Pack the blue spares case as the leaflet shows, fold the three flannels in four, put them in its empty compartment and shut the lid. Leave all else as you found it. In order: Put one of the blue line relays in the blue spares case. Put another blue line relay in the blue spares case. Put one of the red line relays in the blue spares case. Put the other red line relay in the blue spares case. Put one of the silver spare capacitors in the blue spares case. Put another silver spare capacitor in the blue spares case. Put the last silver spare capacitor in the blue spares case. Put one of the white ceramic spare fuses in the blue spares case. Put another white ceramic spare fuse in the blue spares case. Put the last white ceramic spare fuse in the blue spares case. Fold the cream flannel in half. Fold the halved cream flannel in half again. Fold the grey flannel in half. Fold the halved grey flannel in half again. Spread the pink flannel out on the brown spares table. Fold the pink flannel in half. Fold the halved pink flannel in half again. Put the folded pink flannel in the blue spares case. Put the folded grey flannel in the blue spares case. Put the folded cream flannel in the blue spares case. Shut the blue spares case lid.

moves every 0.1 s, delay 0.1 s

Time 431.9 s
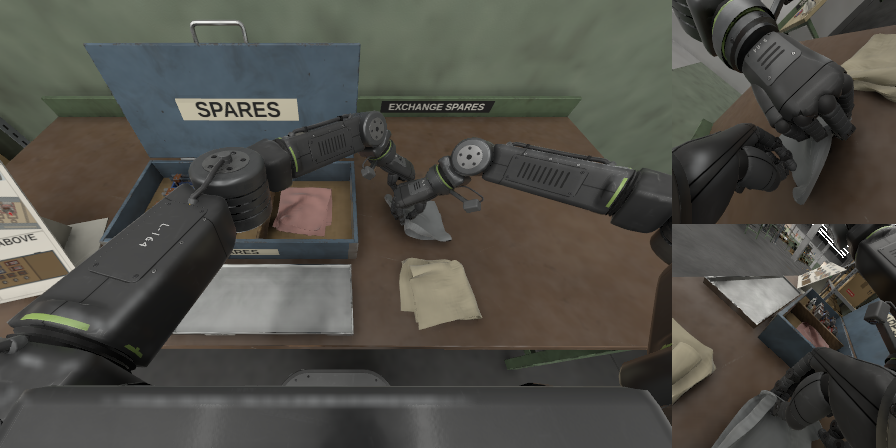C555 R539623338500600500400500501000t511527604i520538604m505541606r492536547l482535543e609560286 L538623359500600500400500500000t513458601i521452604m504452602r492465550l482466545e464567309 E500555

L497501495i499495500m501496500l500500501
L497500496t500503500r500500502l500500501
Lr500500501l500500501
L498499497i499500501l500500501
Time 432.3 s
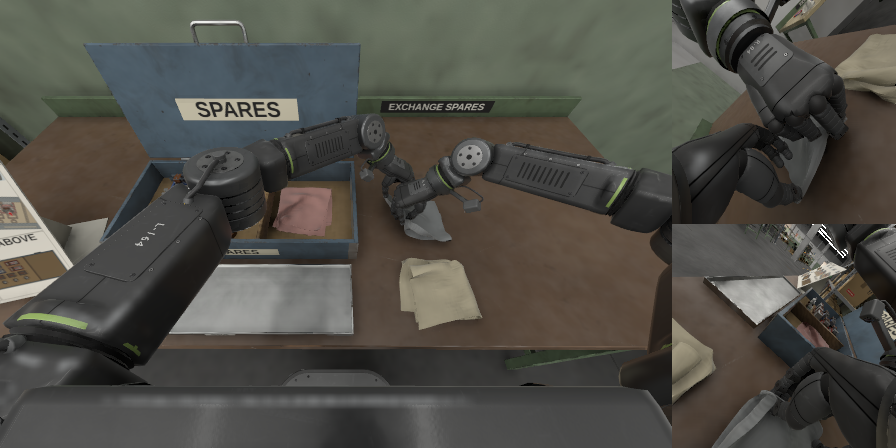C555 R539623338500600500400500501000t511527604i520538604m505541606r492536547l482535543e609560286 L537624358500600500400500500030t511482606i521439604m505439605r492466555l482467548e461567310 E500555

Lt501500500l500500501
Lt501500499i499501501m500500501l501501502
Ll501500501
Lt501500499
hold
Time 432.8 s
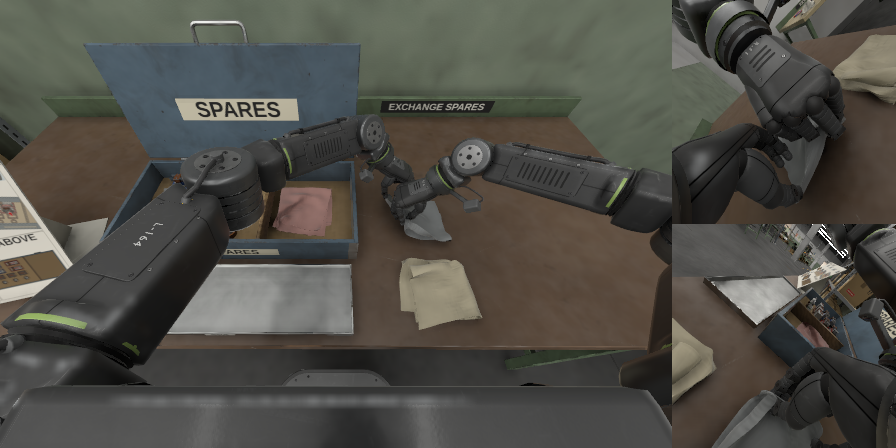C555 R539623338500600500400500501000t511527604i520538604m505541606r492536547l482535543e609560286 L537624358500600500400500500030t512482605i520440605m505439605r492466555l482467550e461567310 E500555

L499501499l500500501
L499502499
L499504498
L499506498
L498508498
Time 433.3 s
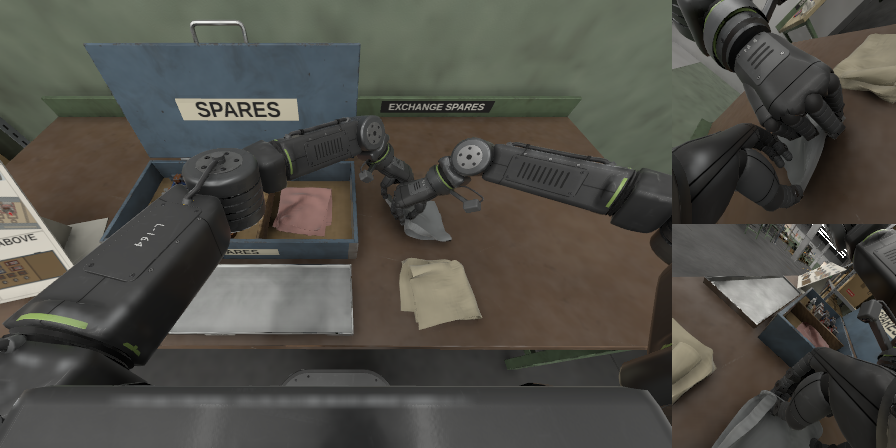C555 R539623338500600500400500501000t511527604i520538604m505541606r492536547l482535543e609560286 L537625358500600500400500501030t513482604i520440605m505439605r492466555l482467550e461568309 E500555

L498510499
L499511499
L499511499
L499510498
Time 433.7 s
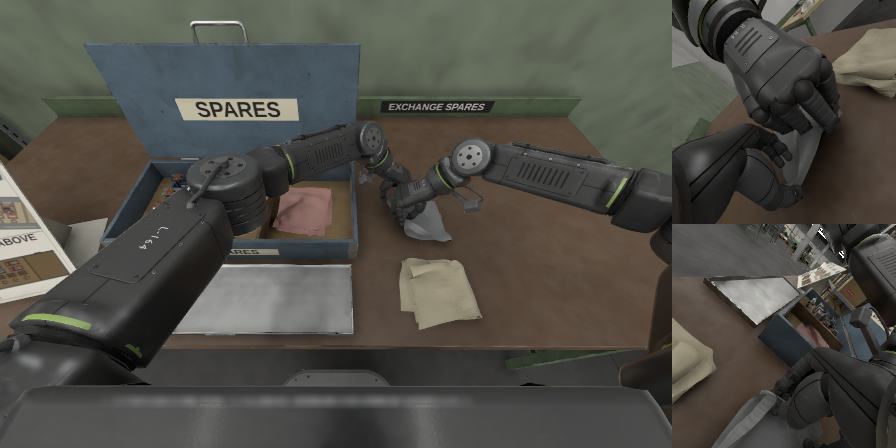C555 R539623338500600500400500501000t511527604i520538604m505541606r492536547l482535543e609560286 L537629358500600500400500501030t513482604i520440605m505439605r492466555l482467550e463570309 E500555

L499509498
L499506498
L499505499
hold
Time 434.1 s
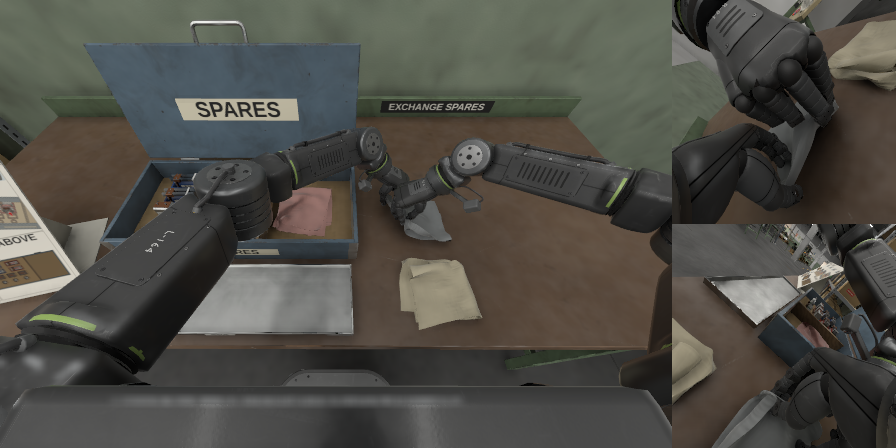C555 R539623338500600500400500501000t511527604i520538604m505541606r492536547l482535543e609560286 L537632358500600500400500500030t513482604i520440605m505439605r492466555l482467550e464571308 E500555

hold
hold
Lt500499500i500501500m500502500
L498499498t500495500i500505500m500505500
Lm500505500
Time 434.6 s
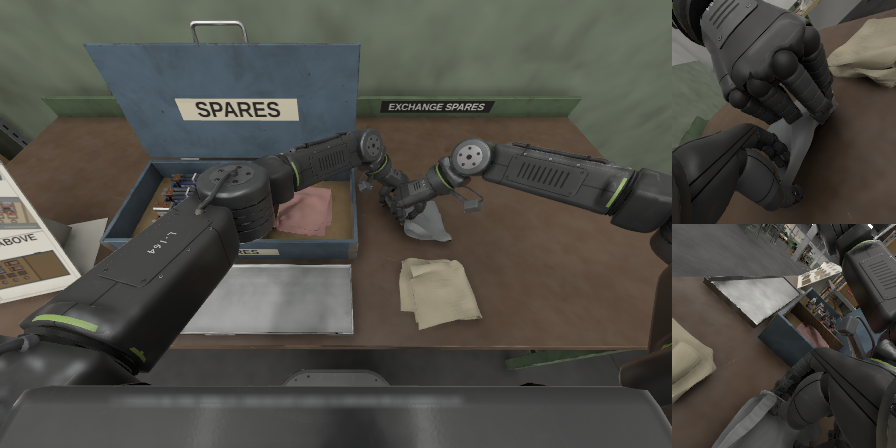C555 R539624338500600500400500501000t511527604i520538604m505541606r492536547l482535543e609560286 L537632358500600500400500500029t513482604i520440605m505440605r492466555l482467550e464572308 E500555

Lt500495500i500505500m500505500
Lt500496500i500505500m500506500
Lt500496500i500505500m500506500
Lt500496500i500506500m500506500
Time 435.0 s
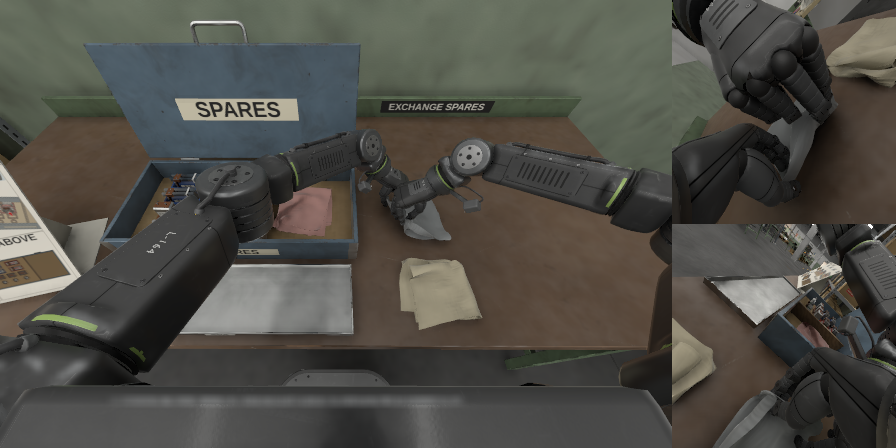C555 R539624338500600500400500501000t511527604i520538604m505541606r492536547l482535543e609560286 L537632358500600500400500500017t513476604i520446605m505446606r492466555l482467550e464572308 E500555

Lt500496500i500506500m500506500
Lt500495500i499506500m500506500
Lt500495500i499507500m500506500
Lt500494499i499507499m500506499
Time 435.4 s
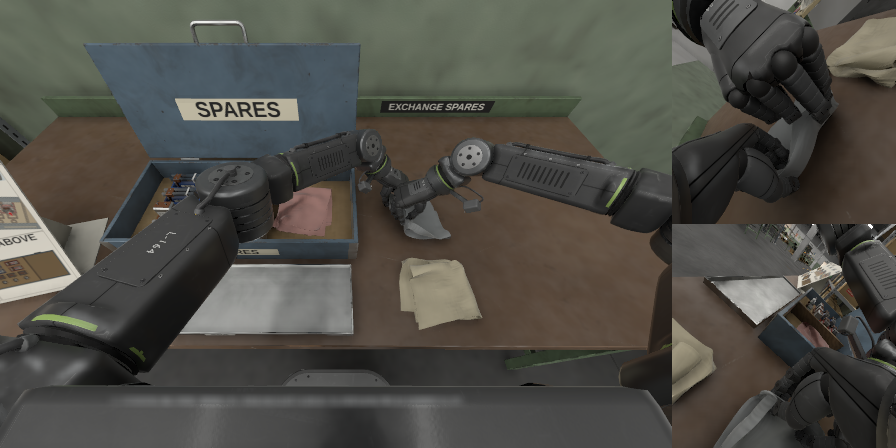C555 R539624338500600500400500501000t511527604i520538604m505541606r492536547l482535543e609560286 L537632358500600500400500500007t513472605i520452606m505453606r492466555l482467550e464572308 E500555

Lt500493499i500508498m500507499
Lt500496499
Lt501486496i498508497m500506496r500500499l500500499
Lt502476492i496511496m499510494r500500497l500500498
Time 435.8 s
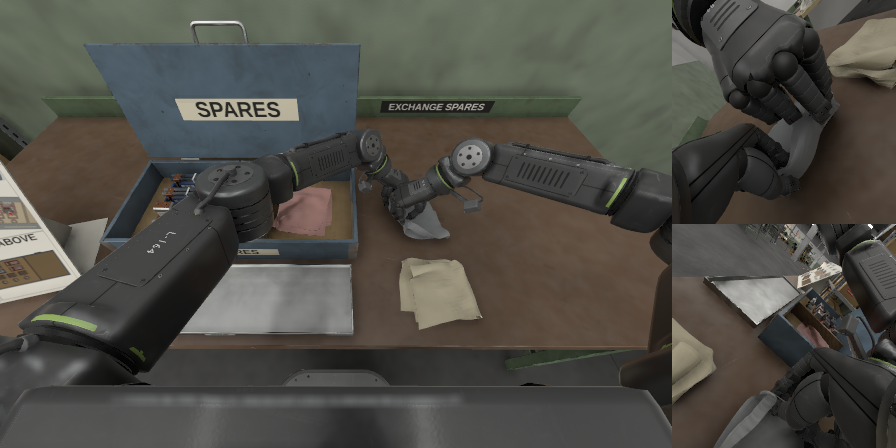C555 R539624338500600500400500501000t511527604i520538604m505541606r492536547l482535543e609560286 L537632358500600500400500500004t513474606i521457606m505457607r492466555l482467550e464572308 E500555

Lt502471488i495513494m499512492
Ll501500498
R499499499 Lr500500498l501500498
Lr500500498
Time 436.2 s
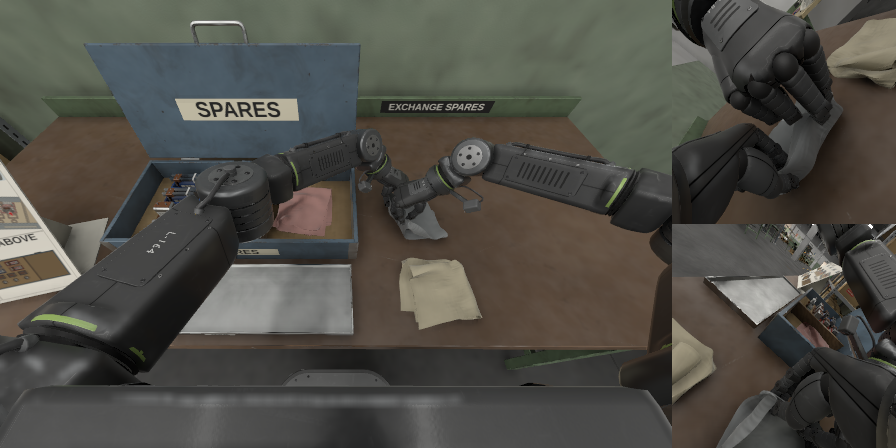C555 R539624338500600500400500501000t511527604i520538604m505541606r492536547l482535543e609560287 L537632358500600500400500500001t513470605i520458606m504457606r492466553l482467548e464572308 E500555

Lr500500498l500500498
Lr500500498l500500498
Lr500500498
Lr500500498l500500498
Lr500499498
Ll500499498
hold
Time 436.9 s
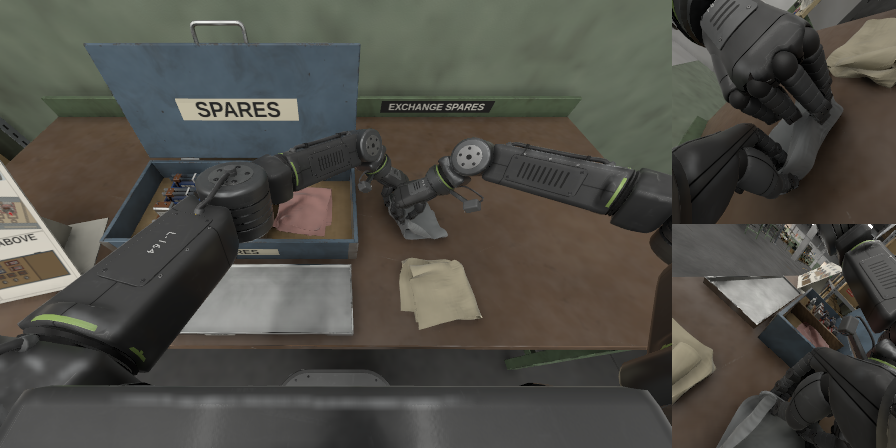C555 R539623338500600500400500501000t511527604i520538604m505541606r492536547l482535543e609560286 L537632358500600500400500500001t513470605i520457606m504457606r492466548l482466544e464572308 E500555

Lr500499499
Ll500499499
hold
R499498499 L499499499r499499499
R499495499 L499495499
R500491499 L500491499
R501487498 L500485499
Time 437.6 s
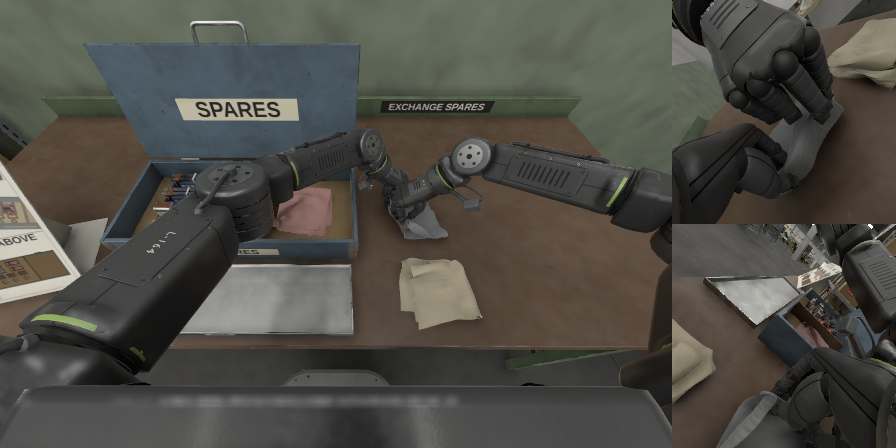C555 R539623338500600500400500501000t511527604i520538604m505541606r492536547l482535543e609560286 L537632358500600500400500500001t513470605i520457606m504457606r491464547l482465542e464572308 E500555

R501482498 L501480500
R501479498 L502475500
R500476498 L502473500
R501476498 L502472500500501499500
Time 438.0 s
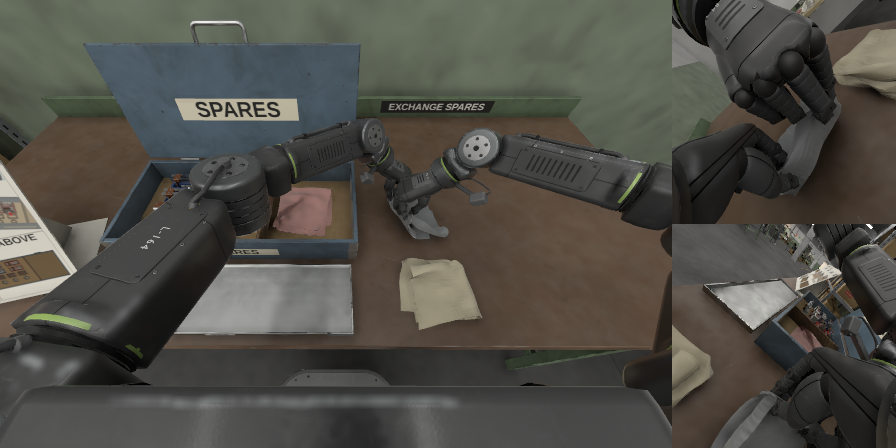C555 R540617338500600500400500501000t511527604i520538604m505541606r492536547l482535543e610557285 L538624358500600500400500500001t513470605i520457606m504457606r491464547l482465542e463568309 E500555

R500475498 L501471500
R500475498 L501471500e502483503
R500475498 L502471499500500500500
R500475499 L501471499
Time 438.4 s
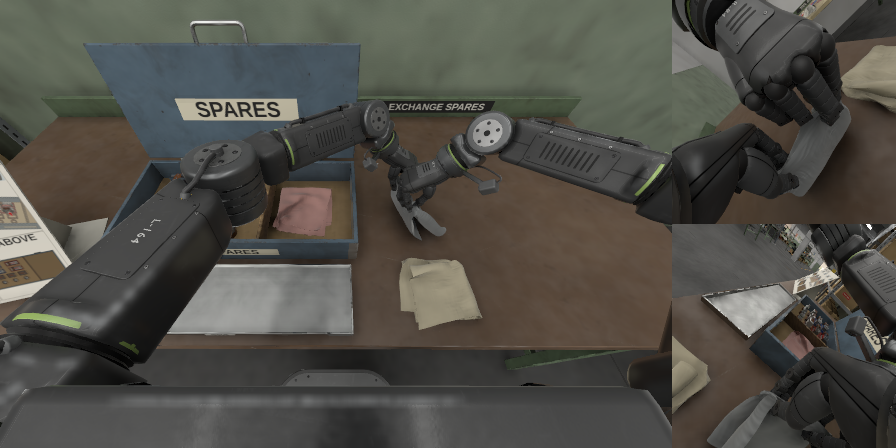C555 R540610337500600500400500501000t511527604i520538604m505541606r492536547l482535543e611555284 L539616359501600500400501501001t513470605i520457606m504457606r491464547l482465542e462564310 E500555

R500475499 L501471498
R499475499e500489501 L501471499
R498475498 L500472499
R496475498 L499471499
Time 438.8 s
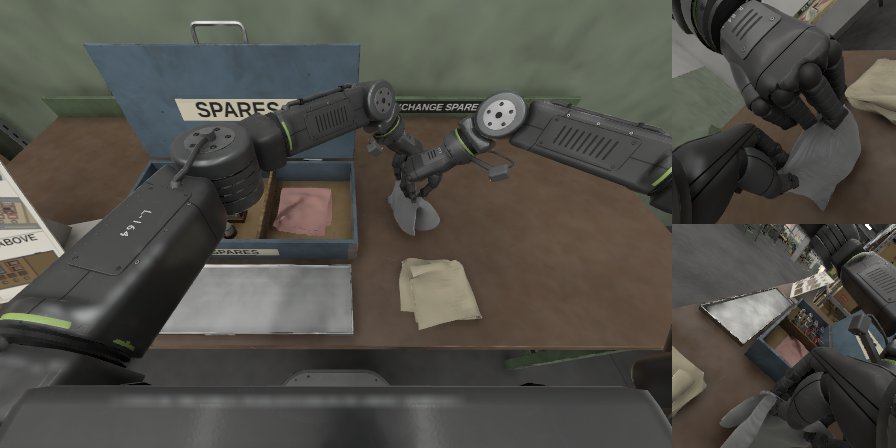C555 R540602337500600500400500501000t511527604i520538604m505541606r492536547l482535543e612552284 L540607359500600500400500501001t513470605i520457606m504457606r491464547l482465542e462559311 E500555

R495475498 L498472498
R493476498 L496471498
R492476498 L494472498
R491476498 L492472497
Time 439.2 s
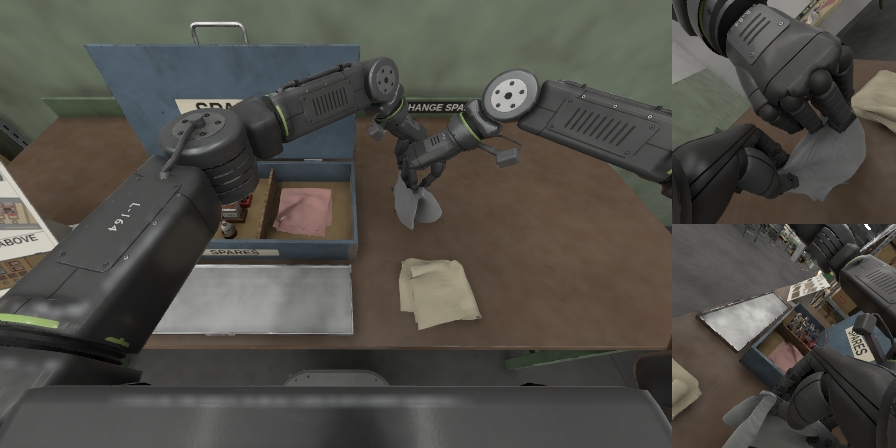C555 R539593337500600500400500501000t511527604i520538604m505541606r492536547l482535543e611549284 L539597359500600500400500501001t513470605i520457606m504457606r491464547l482465542e461553311 E500555

R491476498 L491472497
R491477498 L490472497
R491476498 L490472498
R491476499e494488505 L490473498e494484500
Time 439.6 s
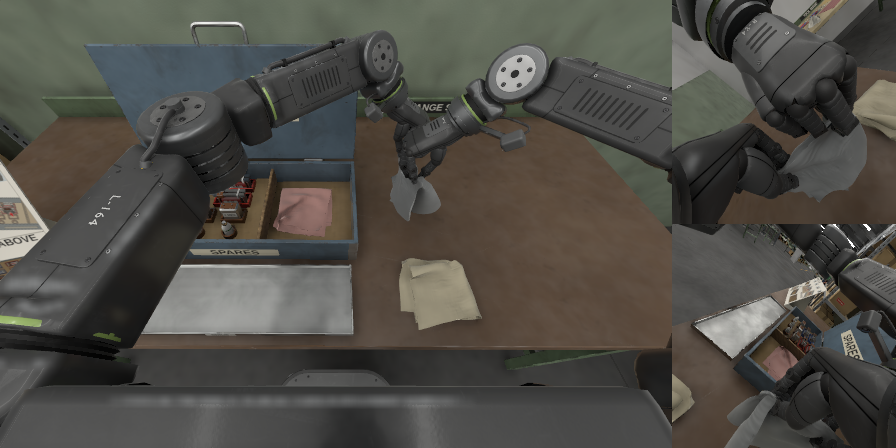C555 R536586337500600500400500501000t511527604i520538604m505541606r492536547l482535543e610547285 L537590358500600500400500501001t513470605i520457606m504457606r491464547l482465542e458550312 E500555

R491477498 L490474498
R492480498 L491476498
R493482498 L492479498
R494487499 L494484498
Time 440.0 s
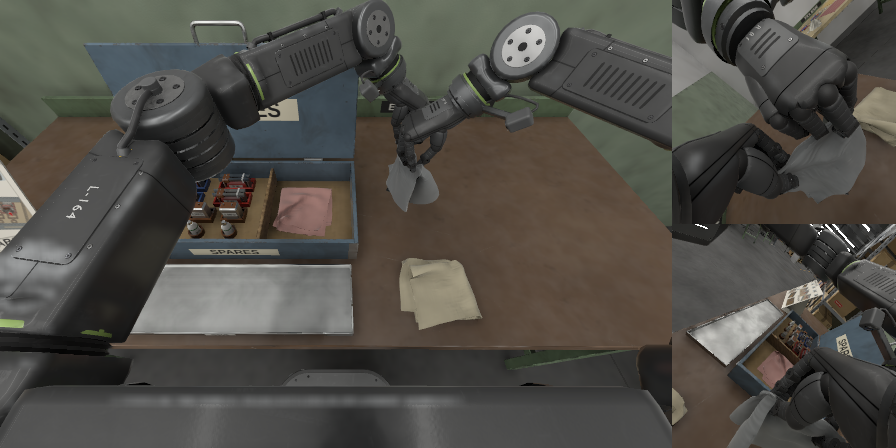C555 R534579337500600500400500501000t511527604i520538604m505541606r492536547l482535543e609543286 L534581358500600500400500501001t513470605i520457606m504457606r491464547l482465542e455544312 E500555

R496490499 L495488498
R497494499
hold
hold
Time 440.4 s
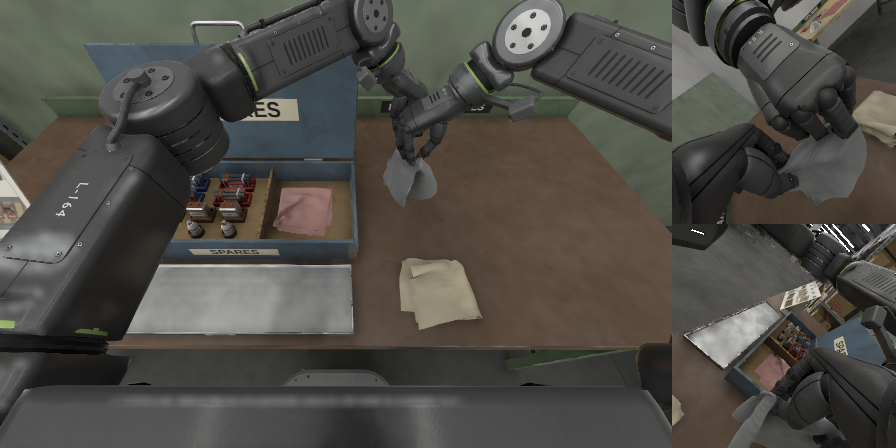C555 R533576337500600500400500501000t511527604i520538604m505541606r492536547l482535543e608541287 L533577358500600500400500501001t513470605i520457606m504457606r491464547l482465542e454542312 E500555

hold
hold
hold
hold
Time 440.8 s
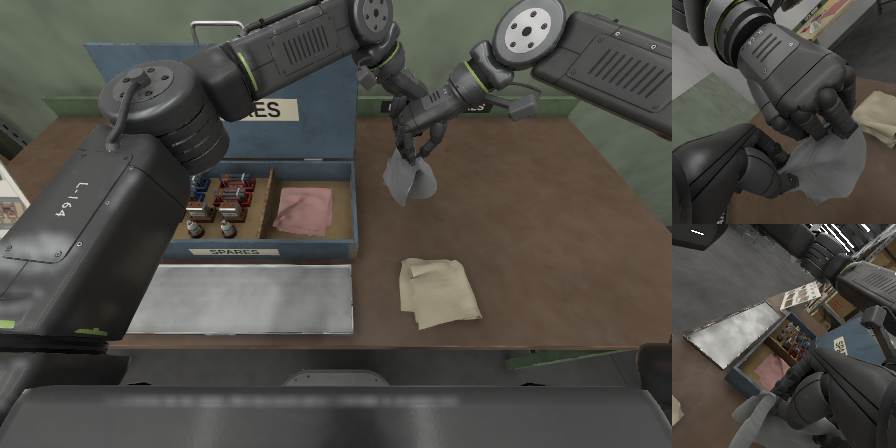C555 R533576337500600500400500501000t511527604i520538604m505541606r492536547l482535543e608541287 L533577358500600500400500501001t513470605i520457606m504457606r491464547l482465542e454542312 E500555

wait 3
R498502498 L498502499
R497506498 L497505499
R496511498 L496510498
R495515498 L494514498
R494518498 L493518498
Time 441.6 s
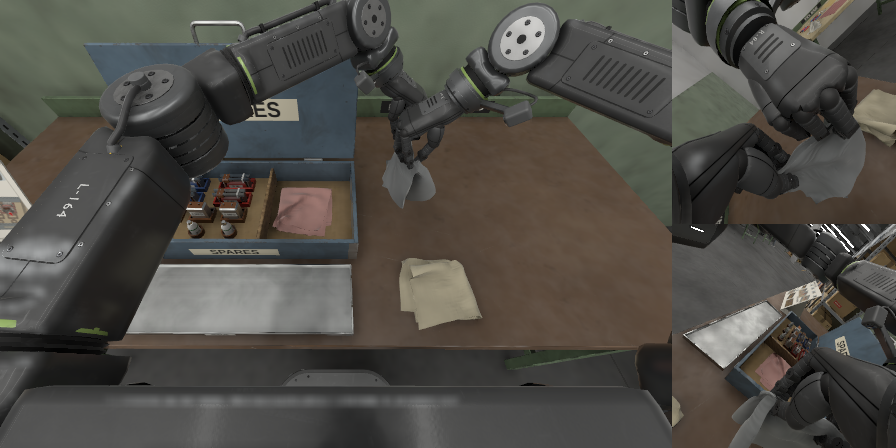C555 R532578336500600500400500501000t511527604i520538604m505541606r492536547l482535543e608542287 L532580358500600500400500501001t513470605i520457606m504457606r491464547l482465542e454543312 E500555

R493520498 L493520498
R492521498 L492522498
R492522499 L493522498
R493522498e497507504 L492522498
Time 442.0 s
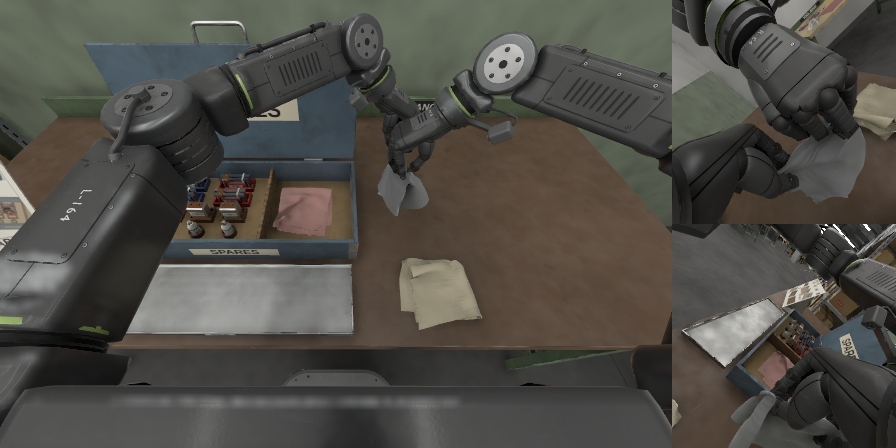C555 R530585336500600500400500501000t511527604i520538604m505541606r492536547l482535543e608544288 L530586358500600500400500501001t513470605i520457606m504457606r491464547l482465542e451547312 E500555

R493522498e497507504 L492522498
R492522498e497507504 L491521497
R490521498e494506506 L490521497
R488520498 L488519498e491510500
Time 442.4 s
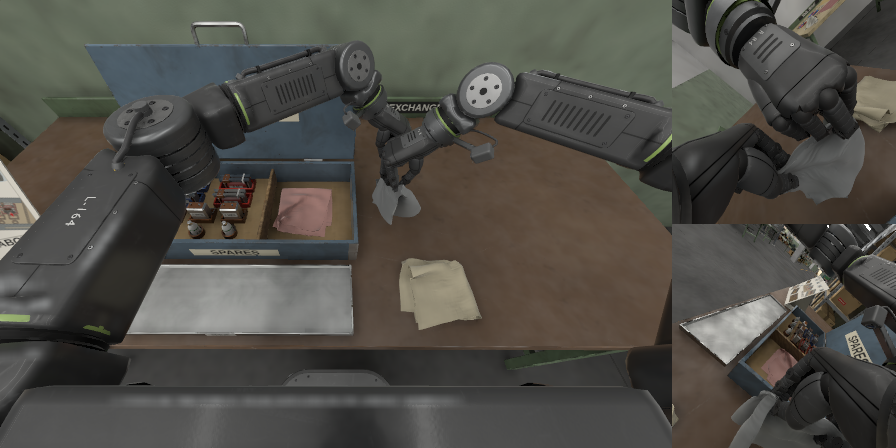C555 R528594336500600500400500501000t511527604i520538604m505541606r492536547l482535543e607548290 L528595357500600500400500501001t513470605i520457606m504457606r491464547l482465542e447552313 E500555

R486519498 L486519498e488509499
R484516498 L484516498
R483516497 L481516497
R480513497 L480512497
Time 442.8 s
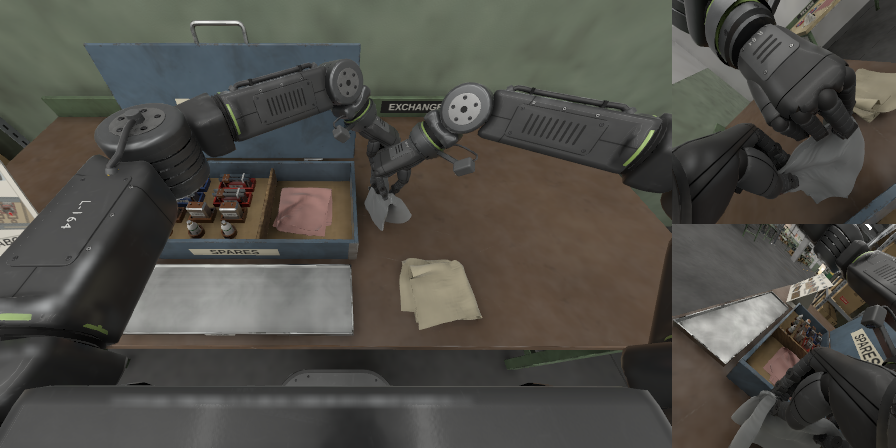C555 R523599336500600500400500501000t511527604i520538604m505541606r492536547l482535543e604548292 L523601357500600500400500501001t513470605i520457606m504457606r491464547l482465542e442554312 E500555

R479511498 L478510498
R477507498 L477507498
R477505498 L476505498
R476503498 L476502498
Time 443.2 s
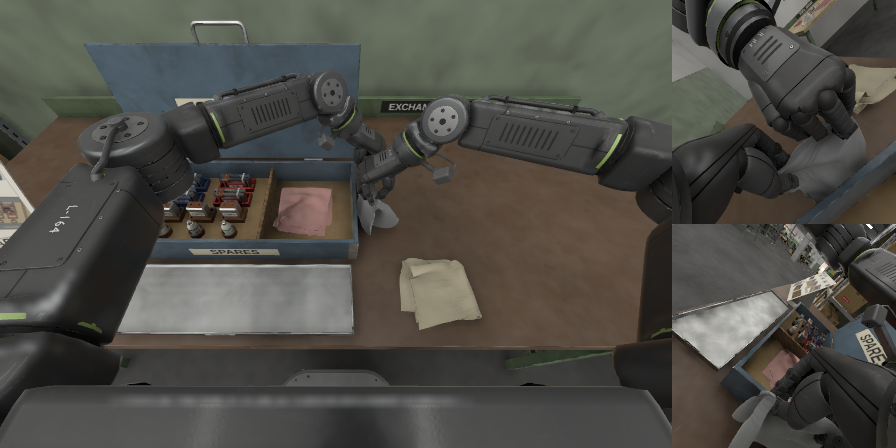C555 R517602335500600500400500501000t511527604i520538604m505541606r492536547l482535543e601550295 L517604357500600500400500501001t513470605i520457606m504457606r491464547l482465542e438556312 E500555

R476502498 L476502498
R476503498 L476503498
R476505498 L477505498e483501496
R477508499 L477507499
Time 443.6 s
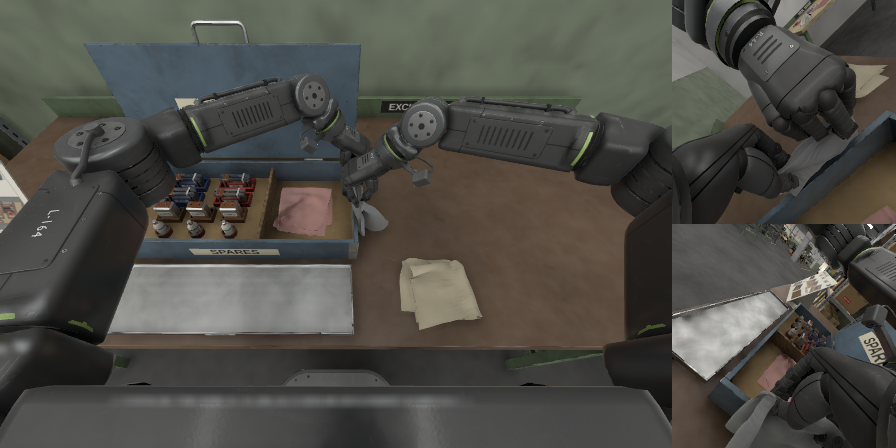C555 R509604335500600500400500501000t511527604i520538604m505541606r492536547l482535543e595550300 L508605356500600500400500501001t513470605i520457606m504457606r491464547l482465542e429557310 E500555

R478510499 L479509498
R480512498 L480512499
R481513498 L481514498
R482514498 L481514498
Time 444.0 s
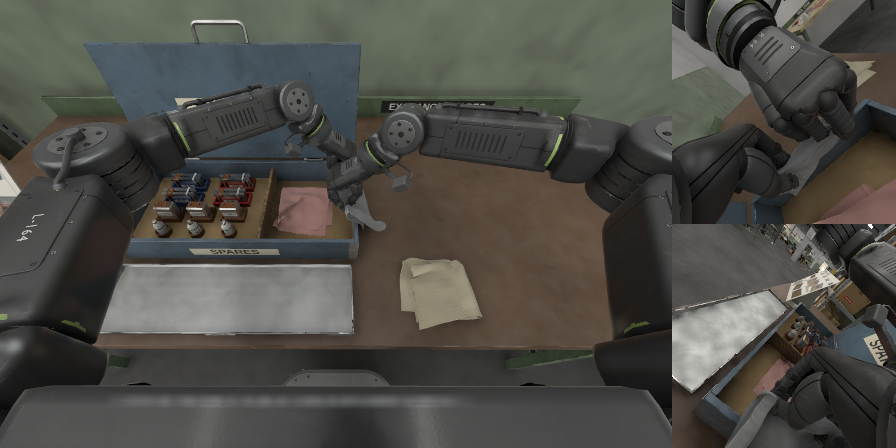C555 R503607335500600500400500501000t511527604i520538604m505541606r492536547l482535543e591551302 L503608356500600500400500501001t513470605i520457606m504457606r491464547l482465542e425558309 E500555

R482515499 L481514499
R482515499 L482515499
R482515499 L482516499
R483515499e484505507 L483516499
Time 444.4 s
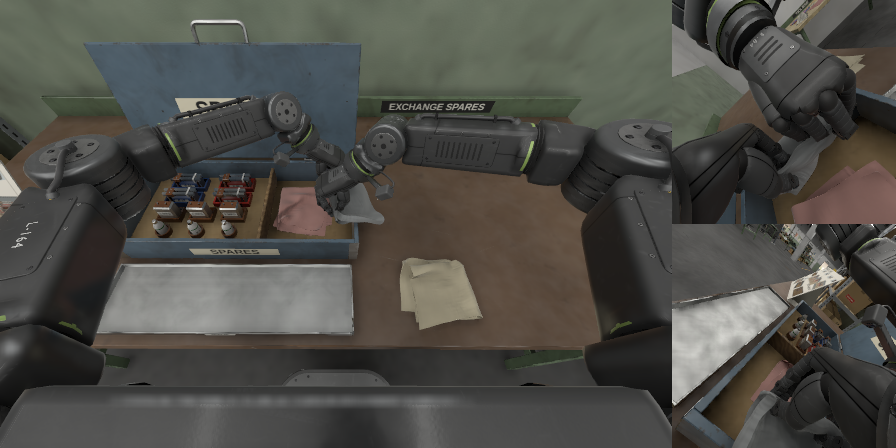C555 R496613335500600500400500501000t511527604i520538604m505541606r492536547l482535543e585554305 L496614356501600500400501501001t513470605i520457606m504457606r491464547l482465542e420562307 E500555

R483516498 L483515499
R483515499 L483515499
R482515499 L482514499e493505496
R481514499 L481514499
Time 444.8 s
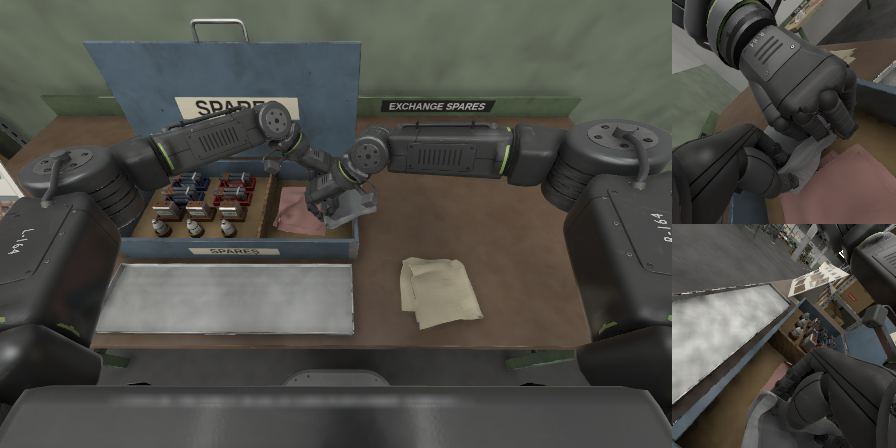C555 R490618335500600500400500501000t511527604i520538604m505541606r492536547l482535543e579556307 L490619356501600500400501501001t513470605i520457606m504457606r491464547l482465542e417564305 E500555

R480513499 L480513499
R480512499 L480511498
R479510499 L480510499
R479509499 L479509499
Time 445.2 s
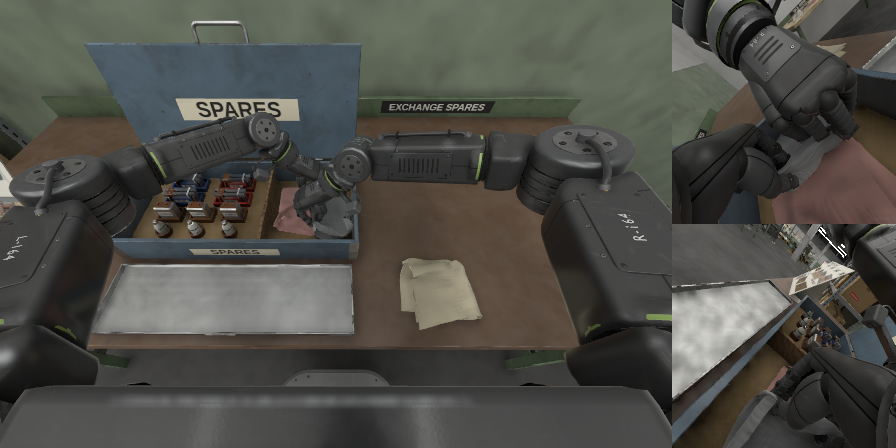C555 R485622335500600500400500501000t511527604i520538604m505541606r492536547l482535543e574558309 L485623356500600500400500501001t513470605i520457606m504457606r491464547l482465542e415566304 E500555

R478508498 L479508499
R478507499 L478506499
R478506499 L478506499
R480504499 L480505499
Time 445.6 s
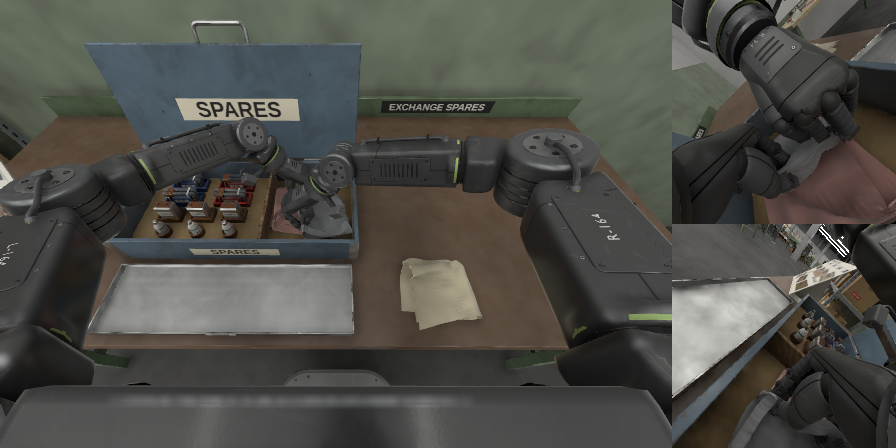C555 R476625335500600500400500501000t511527604i520538604m505541606r492536547l482535543e566561311 L477626356500600500400500501001t513470605i520457606m504457606r491464547l482465542e410568301 E500555

R483503499 L483504499
R487502498 L487502499
R491502499 L490501499
R494501499
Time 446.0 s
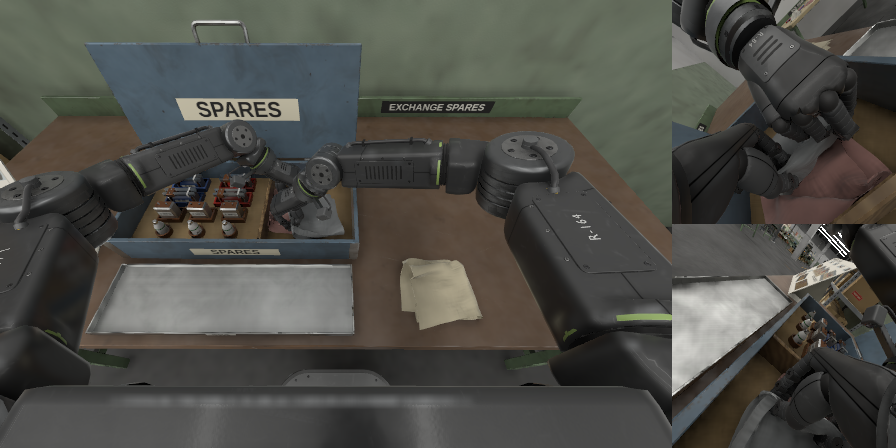C555 R472626335500600500400500501000t511527604i520538604m505541606r492536547l482535543e562562311 L472627356501600500400501501001t513470605i520457606m504457606r491464547l482465542e408569299 E500555

L497500499
hold
hold
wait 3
R502499499 L502500499
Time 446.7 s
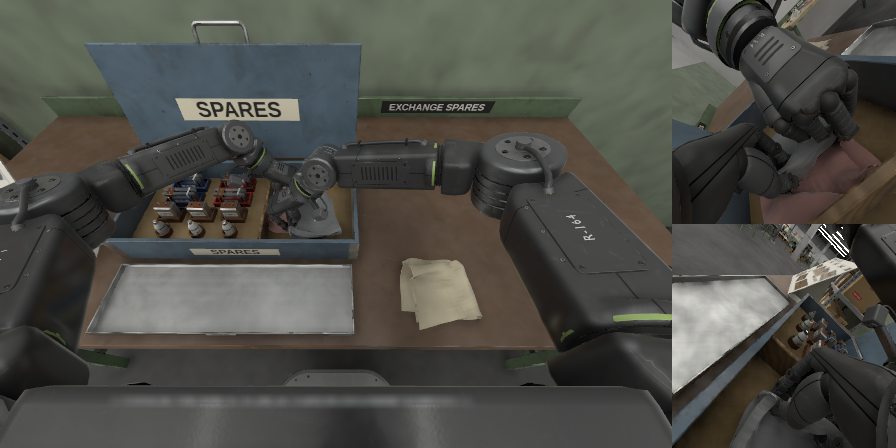C555 R471627335500600500400500501000t511527604i520538604m505541606r492536547l482535543e560563311 L471628357500600500400500501001t513470605i520457606m504457606r491464547l482465542e407569299 E500555

hold
hold
R502500499
hold
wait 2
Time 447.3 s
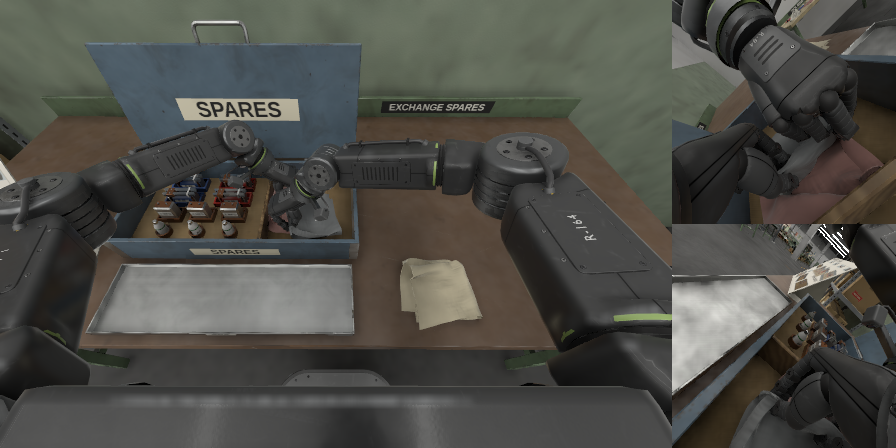C555 R471627335500600500400500501000t511527604i520538604m505541606r492536547l482535543e561563311 L471628357500600500400500501001t513470605i520457606m504457606r491464547l482465542e408569299 E500555

R501498499t506535483i494485492 L501499499t502475489m500512493
Rt505526489i497493496m498489492r500499501l500500501 L502498499t501483493i498506497m501505496r500500501l500500501
R502496499t503506498i501510502m500507498r500499503l501497503 L502496499t500500498i500490501m501492499r500501503l500501502
R502495499t502492501i502522502m500519499r500498507l501498506 L502494499t499512499i501483500m499483499r500502507l501503505
R503493499t502488501i501522501m500521499r500499504l500499504 L502493499t499515500i500482500m500482500r500501505l501502506
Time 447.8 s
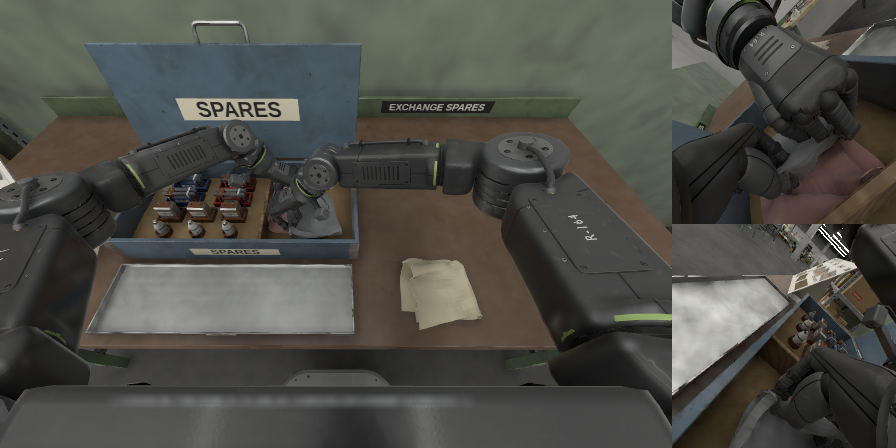C555 R471626335500600500400500501002t511529603i520544606m506545605r492535549l482533545e561562311 L471627357500600500400500501004t514470604i520453606m506453605r491465549l481466544e408568299 E500555

R502493498t501485501i499517499m499516500l500500502 L502492499i499488499m500487500
R502493498t500493500i499506499m499506500r500500502l500500501 L502492499t500506500i499495499m500495500r500500502e502494503
R502493498t500498500l500500501 L502491499t500501500r500501502l500500501
R502492499i500499500 L502491499m500501500r500500502l500500501
